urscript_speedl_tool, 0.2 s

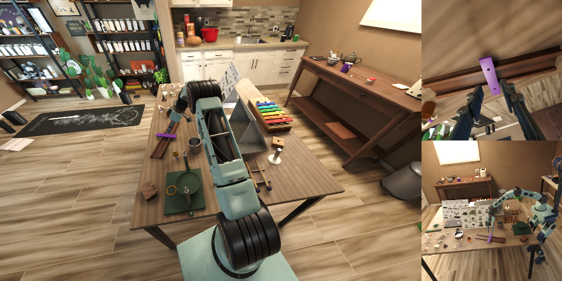R -269 604 704, -49 87 8, -14 1 -99, 39. Base. Camera 1493, 0 71 70, 100 0 0

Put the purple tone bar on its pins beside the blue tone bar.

speedl(in_tool([0.002, -0.003, 0.115, 0.01, -0.02, 0.02]), a=5)
rq_move(183)
set_base([0.000, 0.000, 0.00])
